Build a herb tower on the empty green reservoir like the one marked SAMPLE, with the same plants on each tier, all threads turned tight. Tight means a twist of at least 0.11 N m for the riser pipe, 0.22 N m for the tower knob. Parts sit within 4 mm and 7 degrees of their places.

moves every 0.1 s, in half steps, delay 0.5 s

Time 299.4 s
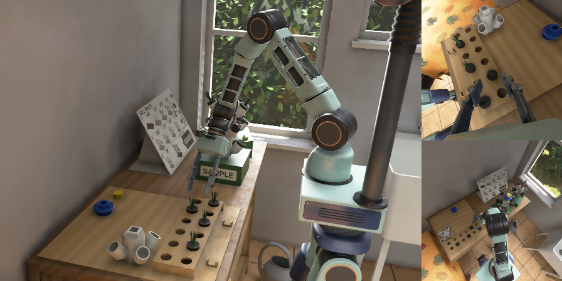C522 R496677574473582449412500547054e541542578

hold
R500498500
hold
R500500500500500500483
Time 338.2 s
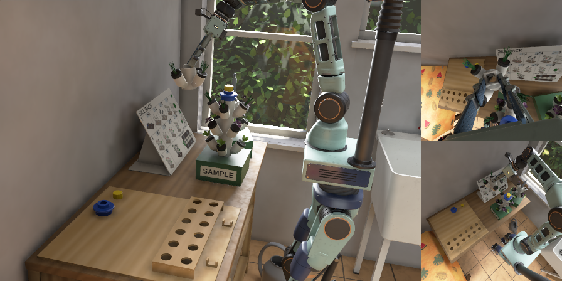C522 R487585664449585485493514599035e589520617

R576494579508534499500
R575498576506532500500
R578502577506530500500
R579504576508530499500
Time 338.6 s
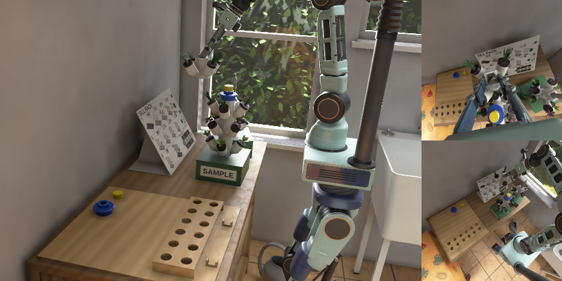C522 R501579682446584501520511597035e596518615

R578504572508530499500
R568504561508526499500
R550502546506520498500
R528500526
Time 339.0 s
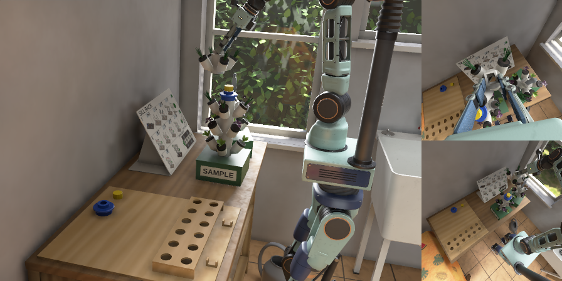C522 R517578700448584519543507590035e602518614

hold
R500500500
hold
hold
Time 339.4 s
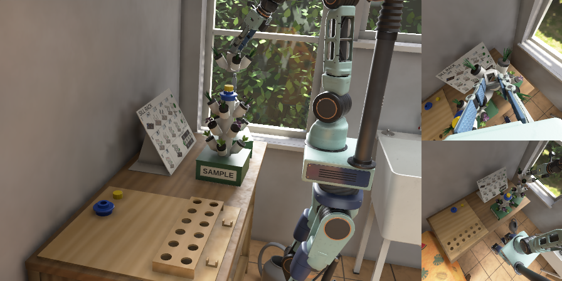C522 R533579715454582534561502579035e605517613

R494504525500502500500
R488510551
R489528548
R496540525
